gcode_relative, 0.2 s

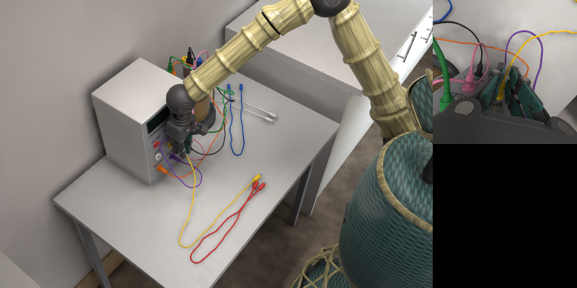R 741 -66 136, 4 -1 -100, 31 95 0, 12. Base. Camera 357 805 1283, 19 -62 -76, -95 -31 2

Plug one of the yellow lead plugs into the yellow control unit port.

G91 G1 X-3.6 Y1.2 Z0.2 A0.0 B0.0 C0.0 S0.3
